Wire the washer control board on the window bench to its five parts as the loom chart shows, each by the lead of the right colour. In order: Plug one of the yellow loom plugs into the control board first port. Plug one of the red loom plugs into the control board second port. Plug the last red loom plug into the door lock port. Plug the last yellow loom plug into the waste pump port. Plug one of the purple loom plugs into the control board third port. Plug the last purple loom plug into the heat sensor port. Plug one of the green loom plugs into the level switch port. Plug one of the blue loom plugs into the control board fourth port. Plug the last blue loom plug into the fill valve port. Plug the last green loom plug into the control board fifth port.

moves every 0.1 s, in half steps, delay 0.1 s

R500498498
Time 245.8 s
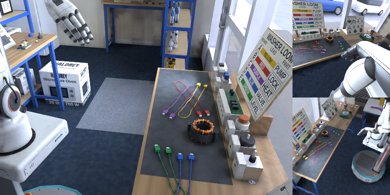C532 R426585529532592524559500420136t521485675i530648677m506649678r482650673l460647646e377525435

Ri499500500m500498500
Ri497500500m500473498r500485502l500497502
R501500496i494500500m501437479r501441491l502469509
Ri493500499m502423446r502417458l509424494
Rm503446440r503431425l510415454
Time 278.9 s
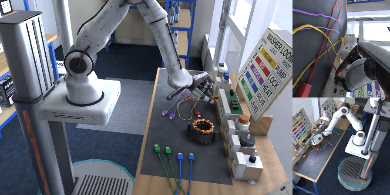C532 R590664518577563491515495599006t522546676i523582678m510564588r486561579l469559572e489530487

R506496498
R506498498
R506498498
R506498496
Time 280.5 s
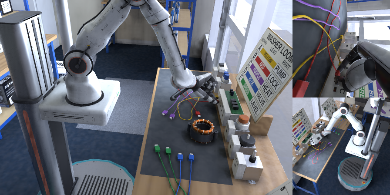C532 R594664517577563492515495599005t522547676i524581678m510564589r486561579l469559572e491532487

R518500495
R518500495
R500500498500500500500i503474489
hold
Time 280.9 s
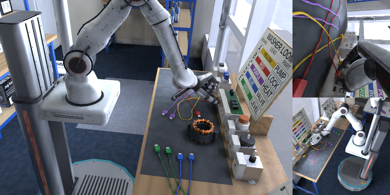C532 R594664517577563492515495599005t521547676i522582678m510564589r486561579l469559572e491532487

hold
hold
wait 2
R498500498500500498500
R496500498
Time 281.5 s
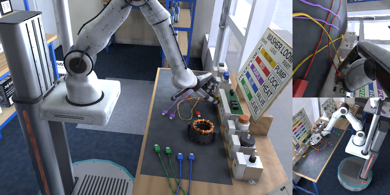C532 R594664517577563492515495599005t521547676i522582678m510564589r486561579l469559572e491532487

R496500498
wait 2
R496498498t502513496i503486495
R494496496t501500500i500499500
Rt500499500i500501500
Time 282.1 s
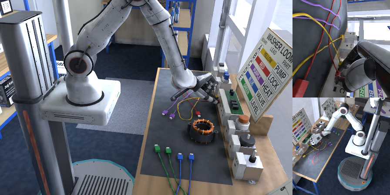C532 R594664517577563492515495599006t521547676i523583678m510564589r486561579l469559572e491532486

R496496496t500498500i500501500
Rt500498500i500500499
R498498498
Rt500501500
hold
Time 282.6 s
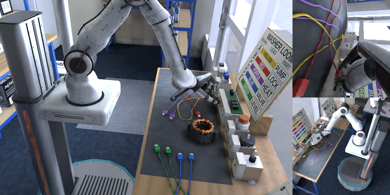C532 R594664517577563492515495599008t521545676i522585678m510564589r486561579l469559572e491531486

R496496500
R490484499
R482468501500504500500
R478460503500516498500r501500500l499500500
R478460507500530498500t500498500i499505500m500500503r501499502l499499502
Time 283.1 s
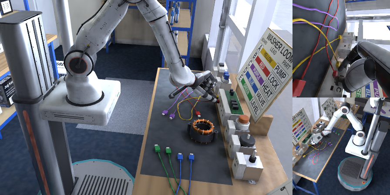C532 R591659517577562488520495598007t521546676i522585678m510564589r486561579l469559572e485527487

R478464507500538500500t501492500i499511500m499498509r500497509l500497507
R480468505498538500500t501488500i499514500m499499506r499499507l501498505
R482474503498538498500m499499509r499499504l502498508
R482478503498536498500i500505500m500499507r500497505
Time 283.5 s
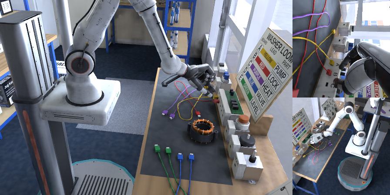C532 R586651517570562465549494587025t521534676i521599678m509562600r486559587l469556580e476522494

R480480501498536498500m500499507r500497505l501499506
R478482499498536498500t500499501m500500503l501500503
R480486497498536498500m500501502r500500502
R480490495498536500500r500501502
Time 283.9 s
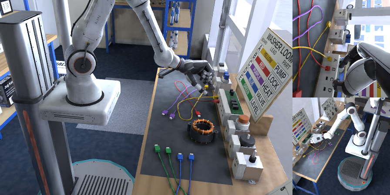C532 R582648516561562450567493574027t521533677i522600678m509562604r486556592l470555584e471520499

R478494495496538500500m500500501
R476494495496540500500
R476498493496540500500
R476500493496540500500
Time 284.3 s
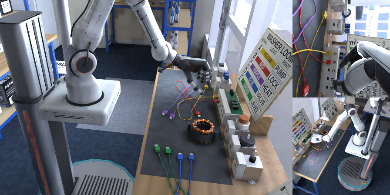C532 R576647513542561433587494549026t521533677i522600678m509562605r486557593l470556584e470521505

R474504493496540498500
R472508490496540500500
R475516489496540500500
R479526487498538500500
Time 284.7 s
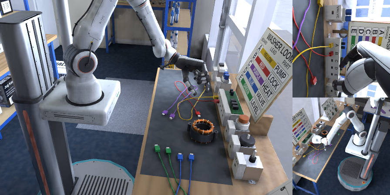C532 R571649511523561424597494525026t521533677i522600678m509562605r486557593l470556584e474525513

R485532487498530500500
R491530487
R495522490
R498510494498502500500
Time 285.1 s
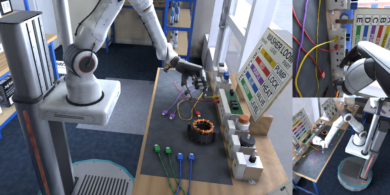C532 R568656509513560421599494512026t521533677i522600678m509562605r486557593l470556584e479530517

hold
R498498500
hold
hold
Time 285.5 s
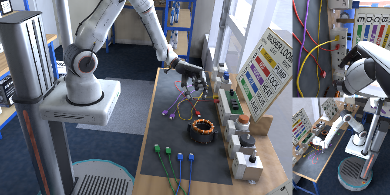C532 R568656509512560421599494511026t521533677i522600678m509562605r486557593l470556584e479531518

R499512490500498500500
R501528482500496500500t500502500i500498500
R501546476502494502500t500504499
R503554474502494500500t501511498i501491499m500500497r500501497l500500498
